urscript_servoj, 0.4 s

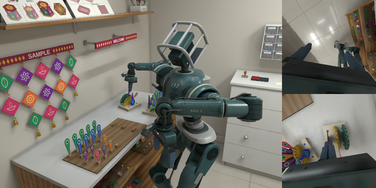R joints 94 124 -96 83 -83 83 -70, 139 -694 941, 16 7 -99, 47 -88 1, 1. L joints -8 109 17 111 111 -91 26, 361 408 1081, 0 0 -100, 0 -100 0, 110. Torso joints 399. Base. Camera 688 1059 1632, -32 -87 -37, -93 36 -3
servoj([1.6333, 2.1637, -1.6718, 1.4447, -1.4412, 1.4461, -1.2156]) # right
rq_move(252) # right
servoj([-0.1315, 1.8994, 0.2928, 1.9418, 1.9298, -1.5900, 0.4453]) # left
rq_move(0) # left
set_torso([0.399])
set_base([0.000, 0.000, 0.0000])

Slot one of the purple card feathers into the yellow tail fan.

servoj([1.7301, 2.1010, -1.7339, 0.9667, -1.3778, 1.5062, -1.6028]) # right
rq_move(254) # right
